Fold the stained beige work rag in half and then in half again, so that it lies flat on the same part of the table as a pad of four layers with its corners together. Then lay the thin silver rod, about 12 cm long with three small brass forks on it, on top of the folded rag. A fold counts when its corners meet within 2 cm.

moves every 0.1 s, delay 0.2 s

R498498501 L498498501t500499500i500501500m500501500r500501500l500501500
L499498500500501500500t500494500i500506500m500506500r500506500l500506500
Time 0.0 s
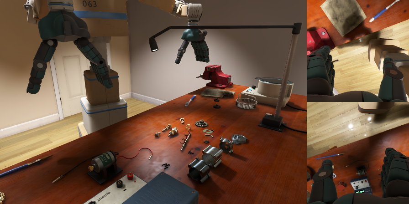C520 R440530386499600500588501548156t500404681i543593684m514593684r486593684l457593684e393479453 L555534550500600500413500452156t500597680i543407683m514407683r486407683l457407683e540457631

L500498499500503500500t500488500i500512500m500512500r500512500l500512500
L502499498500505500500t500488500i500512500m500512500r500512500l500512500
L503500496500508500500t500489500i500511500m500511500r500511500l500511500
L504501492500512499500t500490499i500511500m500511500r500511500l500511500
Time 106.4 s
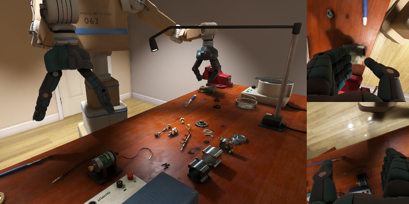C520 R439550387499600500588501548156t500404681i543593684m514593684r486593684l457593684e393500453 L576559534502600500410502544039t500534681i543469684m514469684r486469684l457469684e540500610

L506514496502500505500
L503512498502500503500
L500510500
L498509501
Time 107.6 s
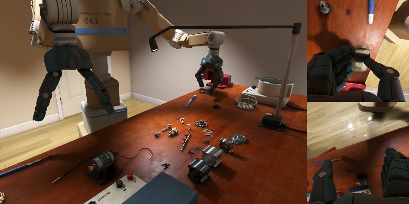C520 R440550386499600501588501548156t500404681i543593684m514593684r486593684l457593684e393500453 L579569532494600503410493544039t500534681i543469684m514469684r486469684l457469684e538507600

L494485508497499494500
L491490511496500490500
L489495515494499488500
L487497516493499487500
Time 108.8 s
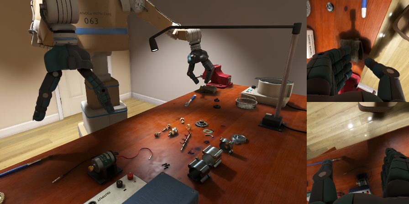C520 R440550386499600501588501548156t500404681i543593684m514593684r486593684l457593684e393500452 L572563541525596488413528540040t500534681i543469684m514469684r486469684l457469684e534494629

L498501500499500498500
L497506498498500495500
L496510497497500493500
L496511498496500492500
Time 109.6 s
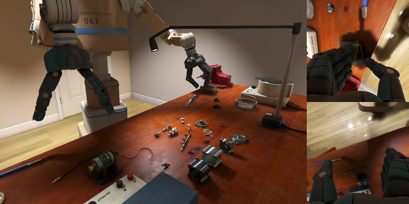C520 R439550387499600500588501548156t500404681i543593684m514593684r486593684l457593684e393500453 L572568540536592483417540539040t500534681i543469684m514469684r486469684l457469684e525503631

L505498501
L505498501
L505497501
L504497501
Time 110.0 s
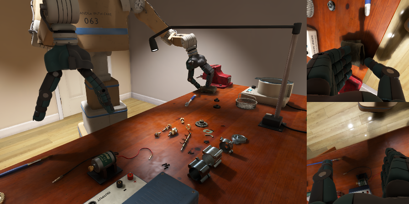C520 R440550386499600500588501548156t500404681i543593684m514593684r486593684l457593684e393500453 L575569540536592483417540539040t500534681i543469684m514469684r486469684l457469684e526503631

L502498501
L500498501
L496497503
L493495504
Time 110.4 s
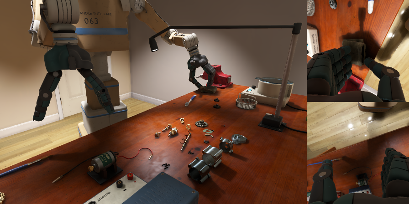C520 R440550386499600500588501548156t500404681i543593684m514593684r486593684l457593684e393500453 L576569540536592483417540539040t500534681i543469684m514469684r486469684l457469684e527502630

L491491505500500501500
L491487505501500503500
L494484503502500504500
L497484502502500504500
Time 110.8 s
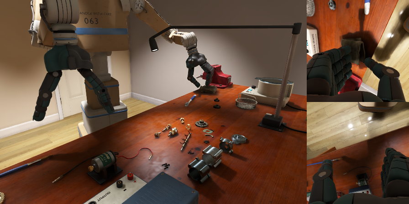C520 R439550387499600501588501548156t500404681i543593684m514593684r486593684l457593684e393500453 L573566542535592484416538539040t500534681i543469684m514469684r486469684l457469684e528498633

L498489501
hold
hold
hold
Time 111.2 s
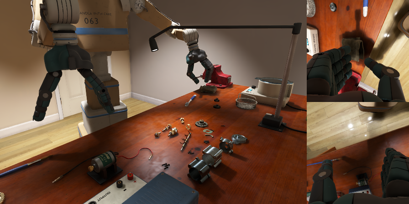C520 R440550386499600500588501548156t500404681i543593684m514593684r486593684l457593684e393500452 L572562542531594485415534539040t500534681i543469684m514469684r486469684l457469684e532492633

L503498495501500501500
L509497488501500502500
L513497481501500503500
L516497479502500503500
L514498481502500503500
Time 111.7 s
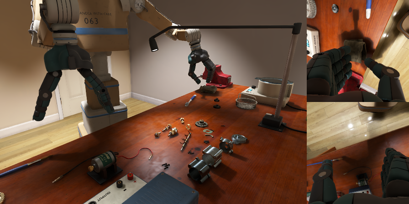C520 R440550386499600500588501548156t500404681i543593684m514593684r486593684l457593684e393500453 L576562537528595487414531540040t500534681i543469684m514469684r486469684l457469684e534497626

L510499484501500502500
L505503492
L500506498
L497506499
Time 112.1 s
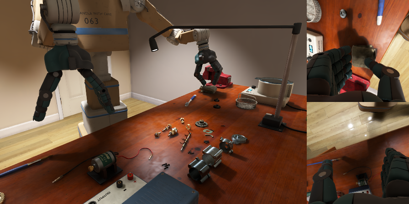C520 R440550386499600500588501548156t500404681i543593684m514593684r486593684l457593684e393500453 L581563530524596489413527541040t500534681i543469684m514469684r486469684l457469684e535503617

L497503499
L497500497
L497499496
L496498497
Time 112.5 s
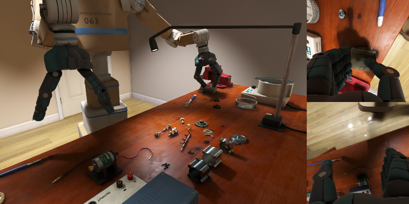C520 R439550386499600500588501548156t500404681i543593684m514593684r486593684l457593684e393500453 L580565529525596489413527540040t500534681i543469684m514469684r486469684l457469684e533507614

L495498497
L496498497
L497498498
hold
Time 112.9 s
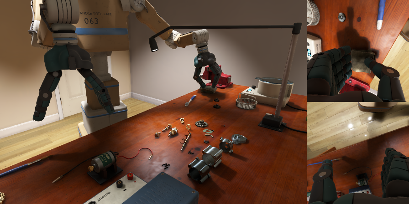C520 R440550386499600500588501548156t500404681i543593684m514593684r486593684l457593684e393500453 L579566527525596489413527540040t500534681i543469684m514469684r486469684l457469684e532509613

hold
hold
L499495500
L498492501500501500500
L497489503
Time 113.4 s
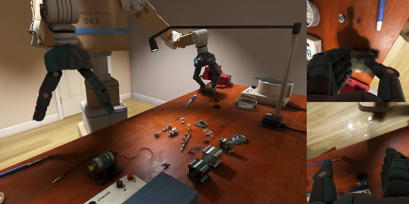C520 R440550386499600500588501548156t500404681i543593684m514593684r486593684l457593684e393500453 L579565527525596489413527540040t500534681i543469684m514469684r486469684l457469684e532509612

L495489507499500499500
L492492514498500498500
L490496522499500498500
L489498526499500497500
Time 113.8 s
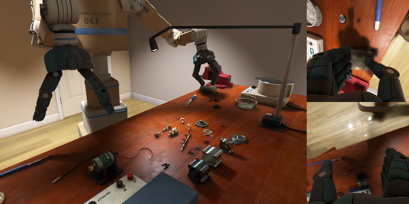C520 R440550386499600501588501548156t500404681i543593684m514593684r486593684l457593684e393500453 L577562530526596487414529541040t500534681i543469684m514469684r486469684l457469684e534504618

L489500526498500497500
L491500521499500498500
L493499515499500499500
L496498508
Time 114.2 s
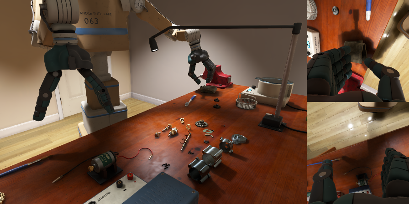C520 R439550387499600501588501548156t500404681i543593684m514593684r486593684l457593684e393500453 L573562540530594485415534540040t500534681i543469684m514469684r486469684l457469684e532494631

hold
hold
L498500499500500499500t500497500i500503500m500503500r500503500l500503500
L497504497499500497500t500495500i500505500m500505500r500505500l500505500
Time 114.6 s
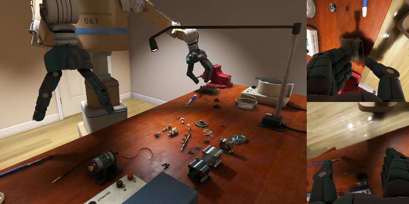C520 R440550386499600500588501548156t500404681i543593684m514593684r486593684l457593684e393500452 L572562542530594485415534540040t500534681i543469684m514469684r486469684l457469684e533491633

L495508496499500496500t500495500i500505500m500505500r500505500l500505500
L494510495498501495500t500495500i500505500m500505500r500505500l500505500
L495510493498501495500t500495498i500502499m500502499r500502499l500502499
L496509494498500495500t500498500i500502500m500502500r500502500l500502500
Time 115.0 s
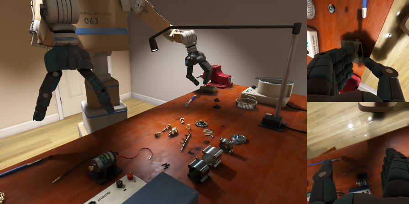C520 R440550386499600501588501548156t500404681i543593684m514593684r486593684l457593684e393500453 L571566540535592483417539540031t500530680i543474684m514474684r486474684l457474684e527501632

L501505495499500497500t500496499i500502500m500502500r500502500l500502500
L504501496t500492497i500503499m500503499r500503499l500503499
L507497495501500503500t500499500i500501500m500501500r500501500l500501500
L508495496503500505500t500501501
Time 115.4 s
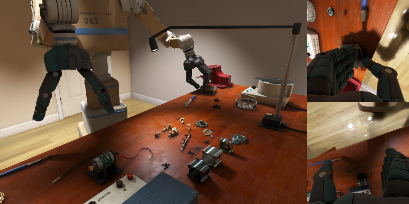C520 R439550386499600500588501548156t500404681i543593684m514593684r486593684l457593684e393500453 L571569537539590482419543539024t500526679i543476683m514476683r486476683l457476683e522508630

L508493496504500507500i500499501m500499501r500499501l500499501
L507493496504500508500
L507493497504500509500
L507495497505500511500
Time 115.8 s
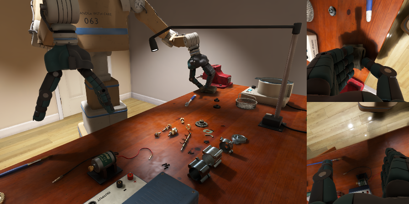C520 R440550386499600500588501548156t500404681i543593684m514593684r486593684l457593684e393500453 L575568535531594486415534541024t500526680i543476683m514476683r486476683l457476683e527506625

L507495496506500512500t500501500
L506496496506500512500
L504498497506500511500
L503499498505500511500
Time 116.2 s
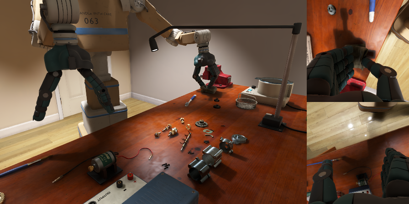C520 R440550386499600500588501548156t500404681i543593684m514593684r486593684l457593684e393500453 L578567534512599495411513543026t500527680i543476684m514476684r486476684l457476684e535504613

L502499499505500511500
L501499499506500510500
L501499499505500508500
L501499500503500505500
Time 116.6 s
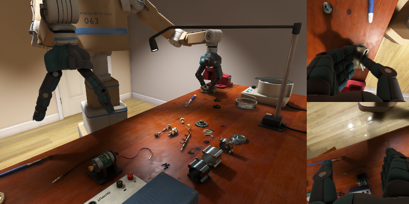C520 R440550386499600500588501548156t500404681i543593684m514593684r486593684l457593684e393500453 L580567533496600502410496544026t500527680i543476684m514476684r486476684l457476684e538505605

L499499500501500502500
hold
L499498501
L499498501500500500500
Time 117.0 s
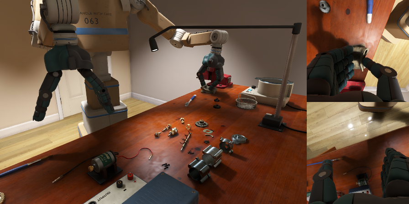C520 R440550386499600500588501548156t500404681i543593684m514593684r486593684l457593684e393500453 L580568532489599506411488544026t500527680i543476684m514476684r486476684l457476684e539506598

hold
hold
L499498501500500499500t500495500i500506500m500506500r500506500l500506500
L500498501
L500498500499500499500
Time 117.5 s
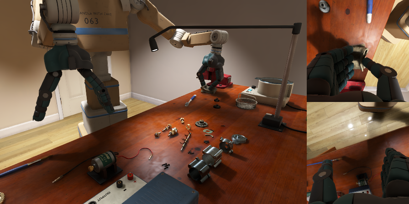C520 R440550386499600501588501548156t500404681i543593684m514593684r486593684l457593684e393500453 L580568533489599506411487544026t500527680i543476684m514476684r486476684l457476684e539506598

L500498500499500498500t500495500i500506500m500506500r500506500l500506500
L500498501499500498500t500495500i500506500m500506500r500506500l500506500
L500498501t500495500i500506500m500506500r500506500l500506500
L501498500499500499500t500495500i500506500m500506500r500506500l500506500
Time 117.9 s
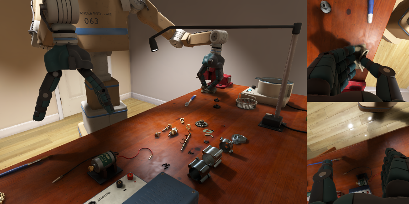C520 R440550386499600500588501548156t500404681i543593684m514593684r486593684l457593684e393500453 L581568532491599505411490544014t500522680i543483684m514483684r486483684l457483684e539506599

L501498499499500498500t500495500i500506500m500506500r500506500l500506500
Lt500495500i500506500m500506500r500506500l500506500
L499498500499499499500t500495500i500506500m500506500r500506500l500506500
Lt500495500i500506500m500506500r500506500l500506500
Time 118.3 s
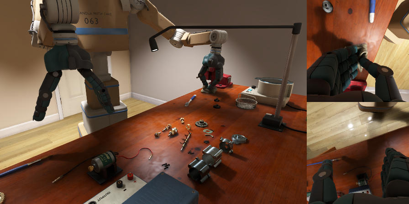C520 R440550386499600501588501548156t500404681i543593684m514593684r486593684l457593684e393500453 L581568532493600504411492544003t500518680i543489684m514489684r486489684l457489684e539506599

L499498501t500499499i500502499m500502499r500502499l500502499
Lt500491497i500504498m500504498r500504498l500504498
Lt500484493i500507496m500507496r500507496l500507496
Lt500480491i500510496m500510496r500510496l500510496
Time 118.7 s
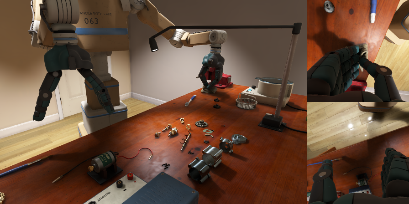C520 R440550386499600500588501548156t500404681i543593684m514593684r486593684l457593684e393500453 L582568532493600503410493543000t500517681i543493684m514493684r486493684l457493684e539506600

L499496501500500498500t500480491
L499495501499501496500
L499493501497500494500
L499491500495500492500
L499488500494500489500
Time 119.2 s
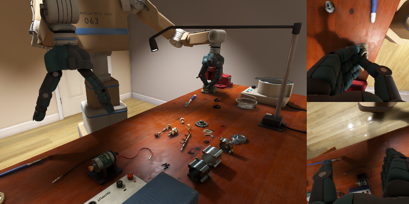C520 R440550386499600501588501548156t500404681i543593684m514593684r486593684l457593684e393500453 L582567532497600502410497544000t500516681i543494684m514494684r486494684l457494684e539505603

L499487501494500486500
L500486501493500485500
L499486500492500485500
L499486501492500485500
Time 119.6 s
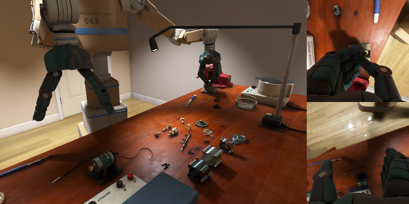C520 R440550386499600501588501548156t500404681i543593684m514593684r486593684l457593684e393500453 L582563532516598493412517543000t500516680i543494684m514494684r486494684l457494684e537501614

L498487501493500485500
L497488501493500485500
L496489502492500485500
L496489502492501485500
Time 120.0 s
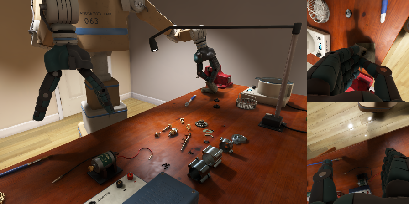C520 R440550386499600501588501548156t500404681i543593684m514593684r486593684l457593684e393500453 L582558531535592484417539540000t500516680i543494684m514494684r486494684l457494684e535499622

L496489502493501485500
L496490502493500485500
L496490502493500486500
L497491502494500488500
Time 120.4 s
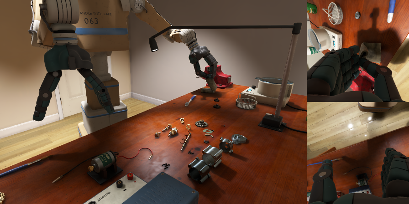C520 R440550387499600501588501548156t500404681i543593684m514593684r486593684l457593684e393500452 L581553532555579473429561535000t500516680i543494684m514494684r486494684l457494684e528500631

L497492502495500490500
L498495502497499493500
L498496501498500495500
hold
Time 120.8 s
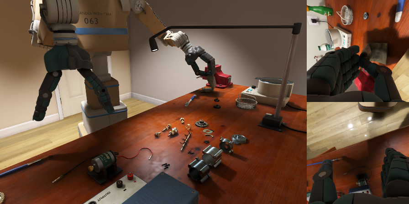C520 R440550386499600501588501548156t500404681i543593684m514593684r486593684l457593684e393500452 L580549532569564466443577528000t500515680i543494684m514494684r486494684l457494684e517507636

hold
hold
hold
L499496500
L499494500
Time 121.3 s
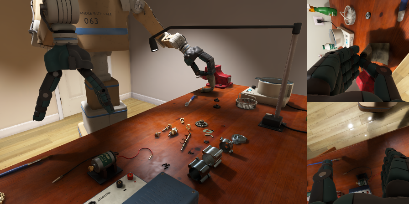C520 R440550386499600500588501548156t500404681i543593684m514593684r486593684l457593684e393500453 L580549532571561465445579528000t500515680i543494684m514494684r486494684l457494684e516508637

L499490500499499499500
L499487500
L499485500
L500483500499500499500
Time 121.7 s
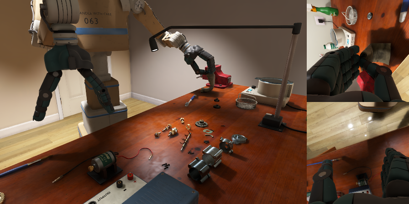C520 R440550386499600501588501548156t500404681i543593684m514593684r486593684l457593684e393500453 L580546532572561466445580526000t500515680i543494684m514494684r486494684l457494684e518506637

L500484500
L499486501500500499500
L499489500
L499493501499500499500
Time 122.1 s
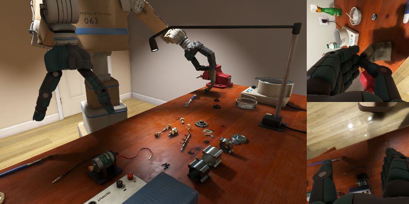C520 R440550386499600500588501548156t500404681i543593684m514593684r486593684l457593684e393500453 L581541532572560465446580526000t500515680i543494684m514494684r486494684l457494684e522501638

hold
L499497501
hold
hold
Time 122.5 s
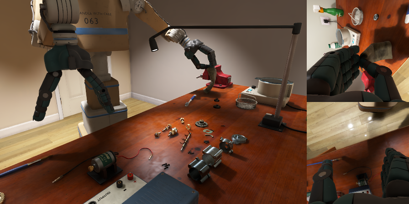C520 R440550386499600500588501548156t500404681i543593684m514593684r486593684l457593684e393500453 L581539532573559465447581525000t500515680i543494684m514494684r486494684l457494684e524498638

hold
L499500500
L500502500
L502505499
L504509498
